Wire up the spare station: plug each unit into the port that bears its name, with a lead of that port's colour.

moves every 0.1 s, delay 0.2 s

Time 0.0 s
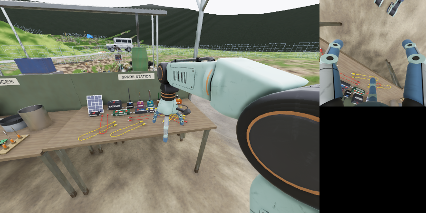C528 R510581350500600500407500462142t500418647i571541647m429541647e541518269 E478528

hold
R500503500
R500509500e500509500
R500515500e500516501
R500514500e500516500
R500507500e500508500
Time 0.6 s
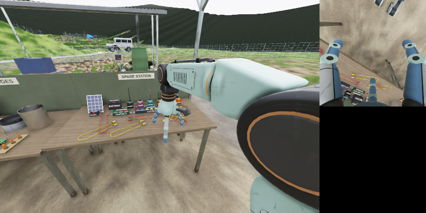C528 R510582350500600500407500462142t500418647i571541647m429541647e541517269 E478528

R500502500
hold
hold
hold
E503504
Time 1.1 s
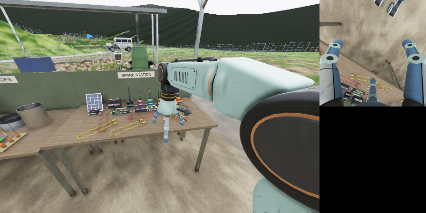C528 R510581349500600500407500462142t500418647i571541647m429541647e541518268 E478528

E517524
E538553
E557580
E564591
E557580
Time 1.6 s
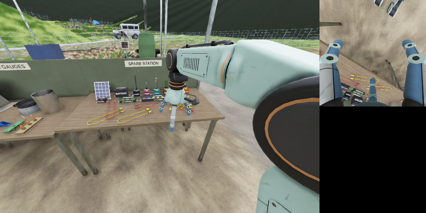C535 R522578349500600500404500471142t500418647i571541647m429541647e545515265 E484535

E537552
hold
hold
hold
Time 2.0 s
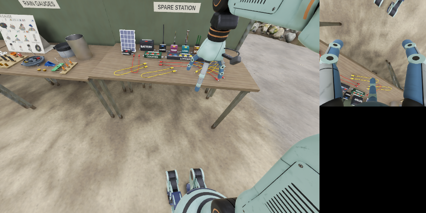C553 R548572345500600500400500493142t500418647i571541647m429541647e553508258 E496553

hold
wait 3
B504499499
B510498498
B518496497
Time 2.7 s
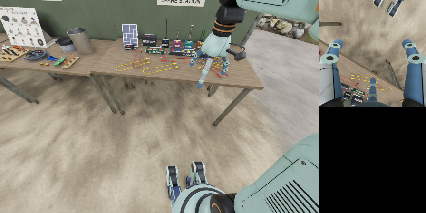C554 R550571345500600500400500495142t500418647i571541647m429541647e553508258 E497554

B524495496
B531493495
B537492493
B543491492
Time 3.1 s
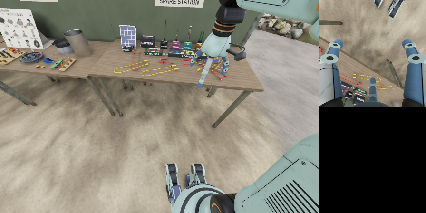C554 R550571345500600500400500495142t500418647i571541647m429541647e553508257 E497554

B548489491
B552488491
B557487490
B561486489
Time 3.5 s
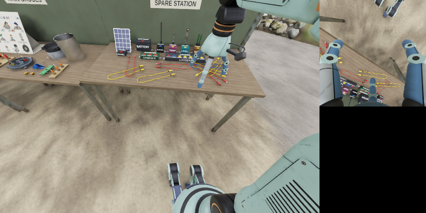C554 R550571345500600500400500495142t500418647i571541647m429541647e553508255 E497554

B564486488
B566485488
B569484488
B569484488
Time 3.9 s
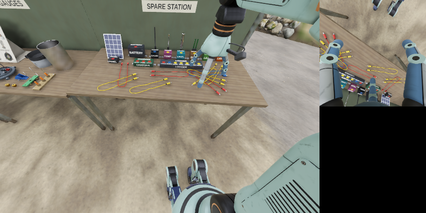C554 R550571345500600500400500495142t500418647i571541647m429541647e552508255 E497554

B571484487
B571484487
B569484487
B568485488
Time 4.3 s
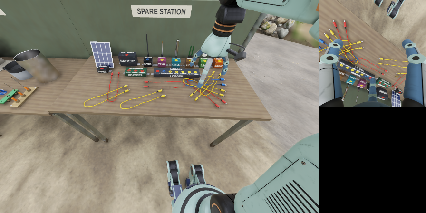C554 R550571345500600500400500495142t500418647i571541647m429541647e552508254 E497554

B565486488
B563486489
B559486489
B555487490
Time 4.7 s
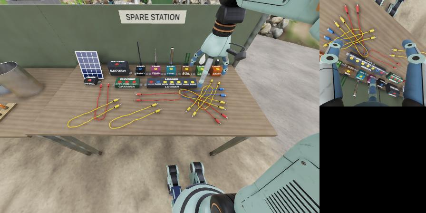C554 R550571345500600500400500495142t500418647i571541647m429541647e552508254 E497554

B551489491
B546490492
B540491493
B534492494
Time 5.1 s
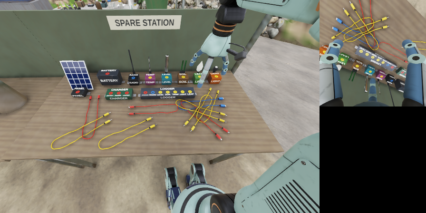C554 R550571345500600500400500495142t500418647i571541647m429541647e552508255 E497554

B529494495
B522496496
B515497497
B508498498
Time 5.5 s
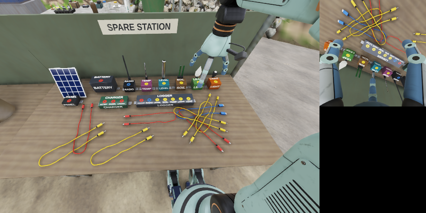C554 R550571345500600500400500495142t500418647i571541647m429541647e553508256 E497554

hold
hold
hold
hold
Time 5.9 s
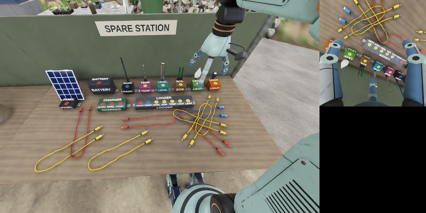C554 R550571345500600500400500495142t500418647i571541647m429541647e553508258 E497554

hold
R489493495500500498500t500511500i491495500m509495500
R475487489500500495500t500512500i490494500m510494500
R462492483500498493500t500511499i491495499m509495499
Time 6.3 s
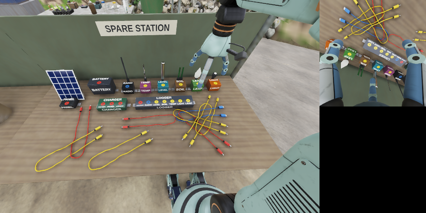C554 R549571344501600500400501495142t500419647i570541647m430541647e553508258 E497554

R454502480499497491500t500507499i491495499m509495499
R450510478498496490500t500506500i490495500m510495500
R449514477498495490500t500505500i489494500m511494500
R450517478499494489500t500506500i489494500m511494500
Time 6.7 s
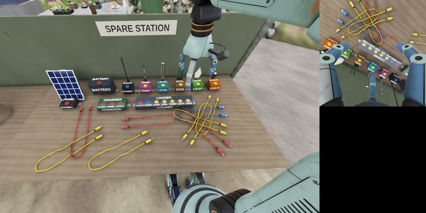C554 R532569337513599499401513492116t500433646i557533646m443533646e551507255 E497554

R451521477500493489500t500507500i490494500m510494500
R453523478501493489500t500508500i490494500m510494500
R454525478502493489500t500508500i490494500m510494500
R454527478503493488500t500509500i490494500m510494500
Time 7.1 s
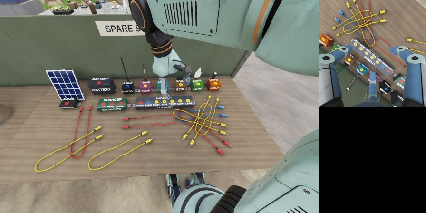C554 R512577327530595501406530482091t500441647i544526647m456526647e546508257 E497554

R455530478503493488500t500509500i490494500m510494500
R457533478504492488500t500511500i490494500m510494500
R459535477506492488500t500512500i490494500m510494500
R461537478506493488500t500512500i490494500m510494500
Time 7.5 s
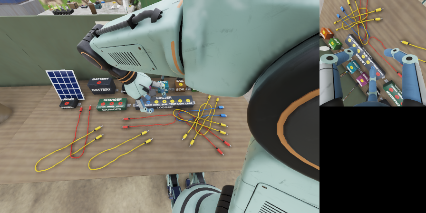C554 R492589318547588510416548474066t500452647i532519647m468519647e534512262 E497554

R464540479506493488500t500512500i489494500m511494500
R468543480506493488500t500512500i491494500m509495500
R472547480505493489500t500512500i495497500m505497500
R479549483503496494500t500512500i497498500m503498500
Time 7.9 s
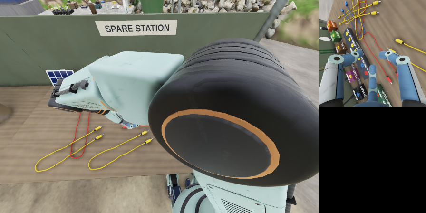C554 R477605309560576524430565471037t500468647i520512647m480512647e515520264 E497554

R486548486501498498500t500504498i493496497m507496497
R493541490t500513494i480489489m520488489
R498530494t500504499i495498498m504497498
R500518497t500511497i491495495m509495495
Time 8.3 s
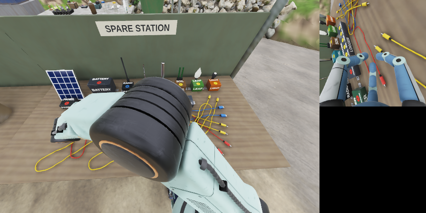C554 R469626302565569531438572470018t500479645i513508645m487508645e498531265 E497554

R500508499t500497504i509506505m491506505
R500503500t500496503
hold
hold
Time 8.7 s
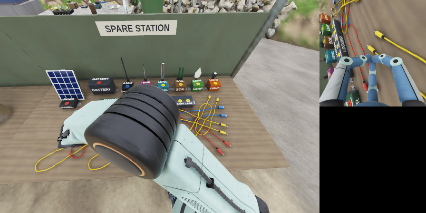C554 R468632300565569531437572470008t500486645i509505644m490505644e494535265 E497554

hold
R507505503500497500500
R514511505500493500500
R516512506
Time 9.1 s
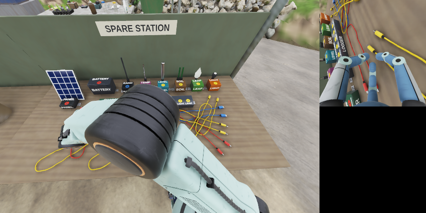C554 R469633301565570531437572469019t500482647i515509647m485508647e494535265 E497554

R514511507
R509512506
R505512503
R502508501
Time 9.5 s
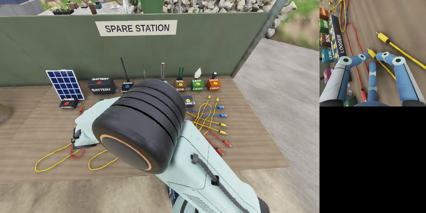C554 R475638304563570534439572466019t500482647i515509647m485508647e496534267 E497554

R500504500
Rm500502501
R501503500i501503501m499504501
Ri501504501
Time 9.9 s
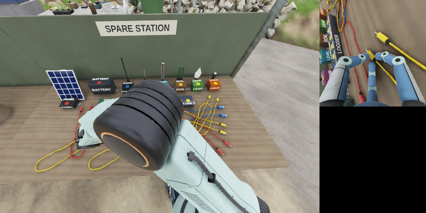C554 R475640304563570535439572466017t500482647i515506646m485506646e496535268 E497554

Ri501505501m499505501
Ri489496498m511496498
Ri481492491m519492491
Ri484493491m517493491
Ri487496492m513496492
Ri488499494m512499494
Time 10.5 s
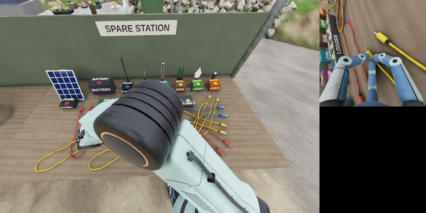C554 R476641304563570534439572466007t500482647i508502644m491502644e496535268 E497554

hold
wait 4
R502484501
R504468503500500501500
R510460507496506509500
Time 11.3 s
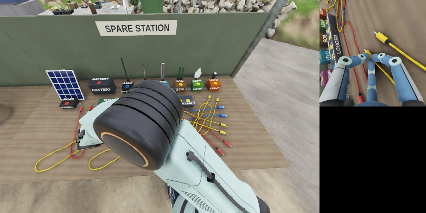C554 R476641304563570534439572466007t500482647i508501643m491501644e495535268 E497554

R515460511490512517500
R520463515488516521500
R522467517488517523500
R524472518489517524500
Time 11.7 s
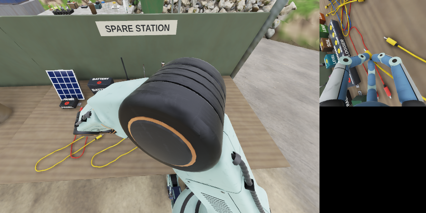C554 R479626306556579524428561467007t500482647i508501643m491501644e510524267 E497554

R526475519490518524500
R528478520493518524500
R529481520495518524500
R531484520497519523500
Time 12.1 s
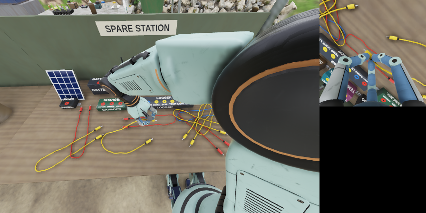C554 R489614313527596498405526482007t500482647i508501643m491501644e532514266 E497554

R533486521500520523500
R533488521503520523500
R533490521505520521500
R535492521507521520500
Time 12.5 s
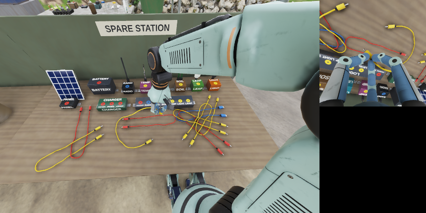C554 R501607322489599491401490510007t500482647i508501643m491501644e547509259 E497554

R535494522509522518500
R534496522510522515500
R535499523511523514500
R536502524511523511500
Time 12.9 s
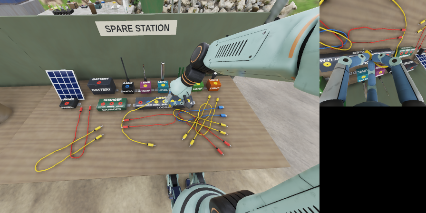C554 R515603332460591509416459537007t500482647i508501644m492501644e553506250 E497554

R536504524511523508500
R536508525511523506500
R536513524510521504500
R535521524506518502500
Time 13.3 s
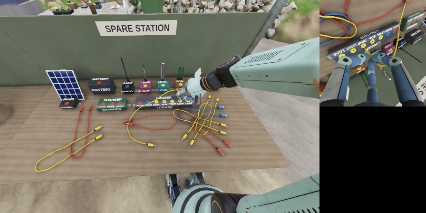C554 R531603343453579538441439553007t500482647i508501644m492501644e553505247 E497554

R531527522503514501500
R520528516502508500500
R510526509501503500500
R503517503
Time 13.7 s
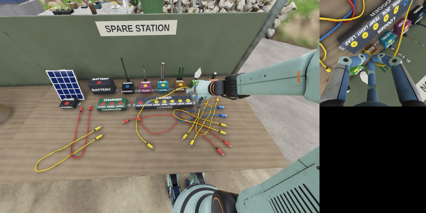C554 R546612354463573557459432561007t500482647i508501644m492501644e555507255 E497554

R500508501
hold
R499501500
hold
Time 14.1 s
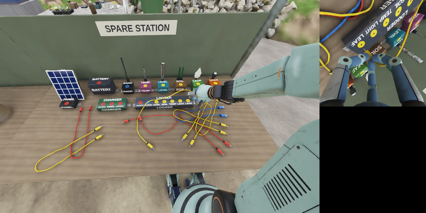C554 R549619356464573559461431561007t500482647i508501644m492501644e557510262 E497554

hold
hold
R500503499501500501500
R500506498502500502500
R500508497502500503500
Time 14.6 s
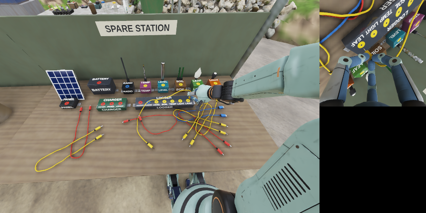C554 R549620356464573559461431561007t500482647i508501644m492501644e557510262 E497554

R500507498
R500506501501500501500
R500505503
R500505504
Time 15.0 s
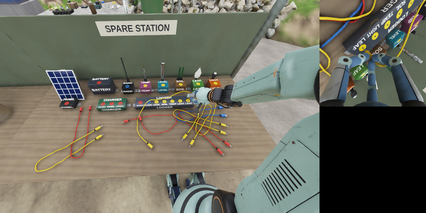C554 R549622355462570560463429559007t500482647i508501644m492501644e557511265 E497554

R500505504
R501506502
R501507499
R501505498
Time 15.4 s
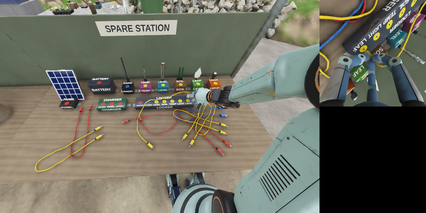C554 R549625356462570561463428559007t500482647i508501644m492501644e558512268 E497554

hold
hold
R500504499
R500506498
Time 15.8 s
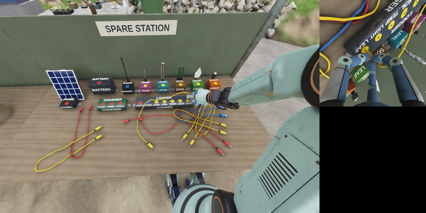C554 R549626356461569561463428559008t500482647i508503644m492503644e559512269 E497554

R500506499
hold
hold
hold
